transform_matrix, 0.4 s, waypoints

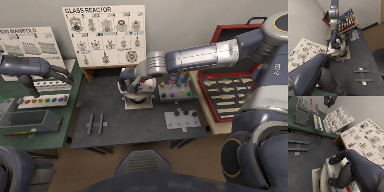R 440 40 172, 5 5 -100, 64 77 7, 60, tips 15 11 124, 25 87 125, 6 85 126, -10 41 66, -21 39 60. L 369 296 294, 0 0 -100, -44 90 0, 96, tips 15 11 123, 24 -105 124, 6 -105 125, -10 -40 66, -22 -39 59. Base. Camera 103 -4 617, 53 -5 -84, -8 -100 0
right matrix: -0.768 0.639 0.046 0.440 0.641 0.766 0.054 0.040 -0.001 0.071 -0.997 0.172; gripper: 0.060; thumb: 0.015 0.011 0.124; index: 0.025 0.087 0.125; middle: 0.006 0.085 0.126; ring: -0.010 0.041 0.066; little: -0.021 0.039 0.060
left matrix: -0.900 -0.436 0.001 0.369 -0.436 0.900 -0.004 0.296 0.001 -0.004 -1.000 0.294; gripper: 0.096; thumb: 0.015 0.011 0.123; index: 0.024 -0.105 0.124; middle: 0.006 -0.105 0.125; ring: -0.010 -0.040 0.066; little: -0.022 -0.039 0.059
base: 0.000 0.000 0.000

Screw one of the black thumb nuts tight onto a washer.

right matrix: -0.767 0.640 0.046 0.441 0.642 0.765 0.053 0.033 -0.002 0.070 -0.998 0.172; gripper: 0.055; thumb: 0.015 0.012 0.124; index: 0.023 0.079 0.125; middle: 0.007 0.083 0.126
left matrix: -0.900 -0.437 0.001 0.369 -0.437 0.900 -0.003 0.296 0.001 -0.003 -1.000 0.294; index: 0.024 -0.105 0.125; ring: -0.010 -0.040 0.065; little: -0.021 -0.039 0.059
